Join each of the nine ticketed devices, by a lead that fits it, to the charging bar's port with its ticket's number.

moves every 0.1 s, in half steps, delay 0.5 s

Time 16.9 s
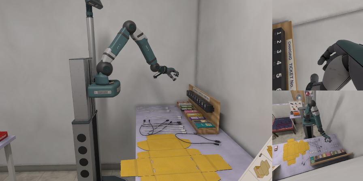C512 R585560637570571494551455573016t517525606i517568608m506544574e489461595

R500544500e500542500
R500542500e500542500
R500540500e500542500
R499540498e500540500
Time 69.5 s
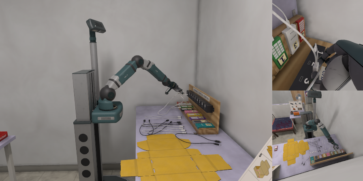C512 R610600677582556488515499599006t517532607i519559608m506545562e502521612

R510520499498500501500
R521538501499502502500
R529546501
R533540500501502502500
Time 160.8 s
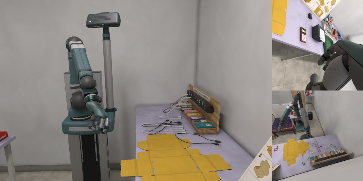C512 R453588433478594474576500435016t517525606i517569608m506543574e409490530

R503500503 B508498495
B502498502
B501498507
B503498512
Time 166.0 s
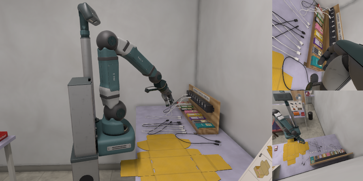C512 R553588535531594484547500588016t517525606i517569608m506543574e467490472

B502501508
B503501510
R502500500 B503501510
B503501511
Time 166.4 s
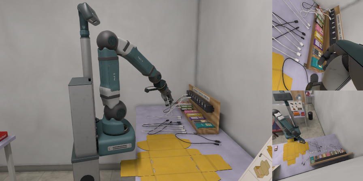C512 R552588536531594484546500589016t517525606i517569608m506543574e468490472

B503501512
B504501514
B504501515
B504501515
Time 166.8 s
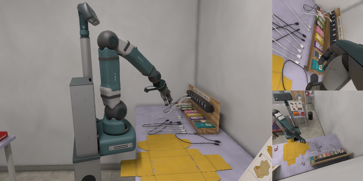C512 R552588539531594485544500590016t517525606i517569608m506543574e468490472

B504501516
B505501517
B505501517
B505501516
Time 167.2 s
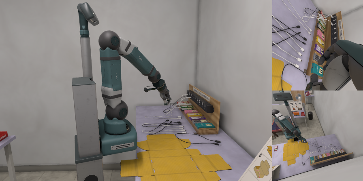C512 R550588543532594486540500592016t517525606i517569608m506543574e470490473

B504501516
B504501517
B504501518
B504501517
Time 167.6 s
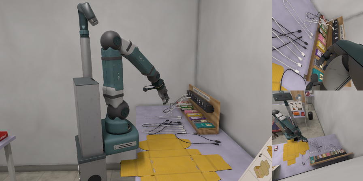C512 R549588548532594488536500593016t517525606i517569608m506543574e472490474

B504501515
B504501515
B504501514
B504501513
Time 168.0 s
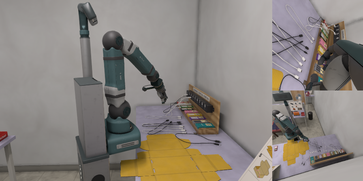C512 R547588553533594489531500595016t517525606i517569608m506543574e473490476

B503501511
B502501510
B502501510
B502501509
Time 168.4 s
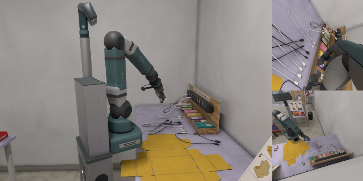C512 R544588558534594491526500597016t517525606i517569608m506543574e475490477

B502501506
B501501504
hold
hold
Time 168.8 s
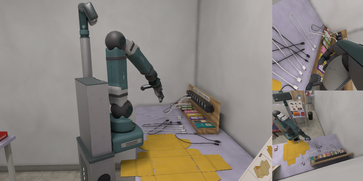C512 R543588561534594492523500597016t517525606i517569608m506543574e476490478

B501501502
hold
B501501502
B500501502
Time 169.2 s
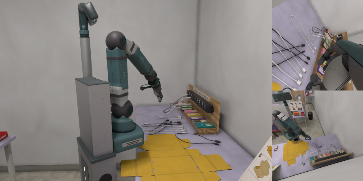C512 R542588563534594493521500598016t517525606i517569608m506543574e477490478

B501501503
B501501504
B501501504
B501501504
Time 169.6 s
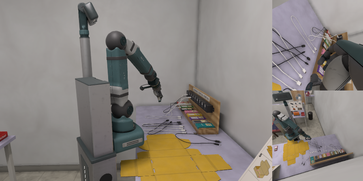C512 R541588563534594493521500598016t517525606i517569608m506543574e477490478

B502501505
B502501506
B502501505
B502501506
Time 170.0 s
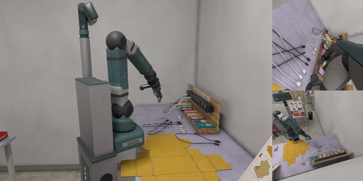C512 R541588564534594493520500598016t517525606i517569608m506543574e477490479

B502501507
B502501507
B502501507
B502501508
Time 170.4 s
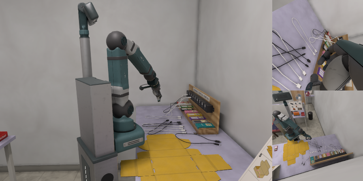C512 R540588566534594494518500598016t517525606i517569608m506543574e478490479

B503501508
B503501508
B503501507
B502501508
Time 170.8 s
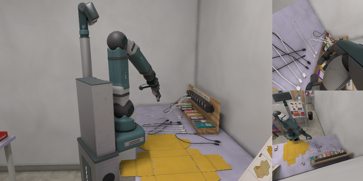C512 R539588567534594494516500599016t517525606i517569608m506543574e478490480

B502501509
B502501510
B503501510
B503501509
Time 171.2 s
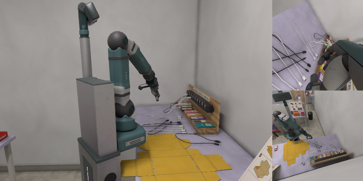C512 R537588570534594495514500599016t517525606i517569608m506543574e479490481

B503501508
B502501508
B502501508
B502501509
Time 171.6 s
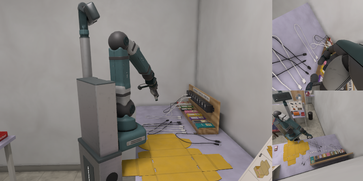C512 R536588572535594496511500599016t517525606i517569608m506543574e480490481

B503501509
B503501508
B502501507
B502501507
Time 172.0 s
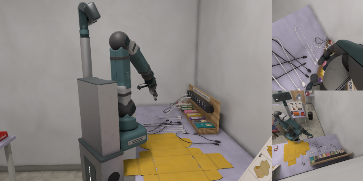C512 R534588574535594497509500600016t517525606i517569608m506543574e480490482

B502501508
B502501507
B502501506
B502501506
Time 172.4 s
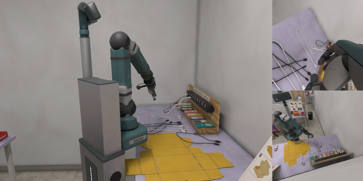C512 R532588577535594498506500600016t517525606i517569608m506543574e481490483

B501501505
B501501505
B501501505
B501501504
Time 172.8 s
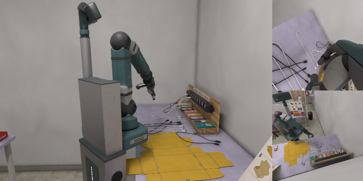C512 R531588578535594499504500600016t517525606i517569608m506543574e482490484

B501501503
B501501503
B501501503
hold
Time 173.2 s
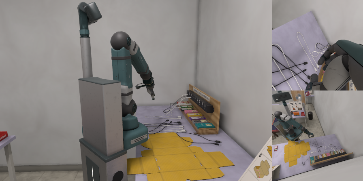C512 R530588580535594499502500600016t517525606i517569608m506543574e482490484

hold
B500501501
B501501504
B503501509
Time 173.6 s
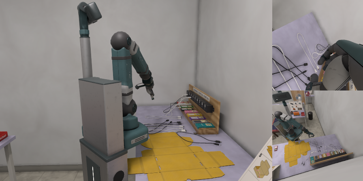C512 R529588580535594500501500600016t517525606i517569608m506543574e482490485

B504501512
B504501511
B503501508
B502501504
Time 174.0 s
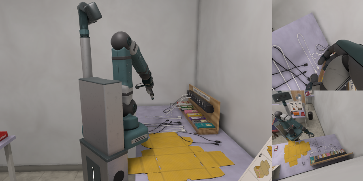C512 R529588581535594500501500600016t517525606i517569608m506543574e482490485

hold
hold
hold
R515510506504510505500 B500500500
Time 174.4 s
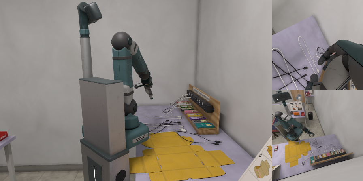C512 R526588583535594501497500600016t517525606i517569608m506543574e483490486

R534524513508522509500
R560540520514536515500
R579550522521546519500
R592556520526550519500
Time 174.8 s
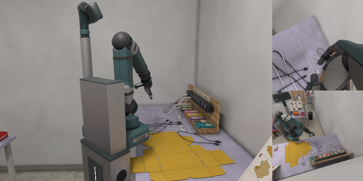C512 R526588584535594501497500600016t517525606i517569608m506543574e483490486

R598558517528552520500
R601558512529552521500
R606558508530552520500
R606558503531550518500
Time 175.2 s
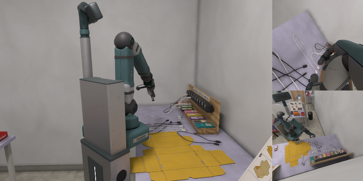C512 R533593587528596502513494599016t517525606i517569608m506543574e487490494

R605556498531548518500
R603554492530546515500
R597550488529542514500
R576540488524532511500
